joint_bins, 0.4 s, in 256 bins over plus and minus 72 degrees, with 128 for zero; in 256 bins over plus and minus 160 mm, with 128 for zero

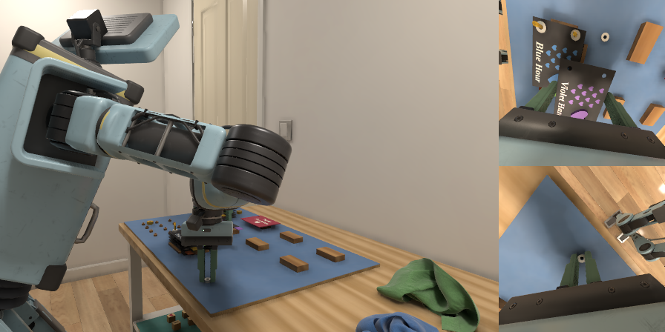R joints 99 59 -103 138 67 -85 23, 299 -252 23, -6 -10 -99, -86 51 0, 13. L joints 111 6 -98 97 85 -83 1, 415 -46 85, 1 1 -100, 100 -1 1, 87. Torso joints 427. Base. Camera -22 -947 358, 52 85 -11, 85 -52 1

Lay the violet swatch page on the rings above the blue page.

128 128 128 128 128 128 128 0 129 135 127 150 126 128 142 182 128 128 128 128
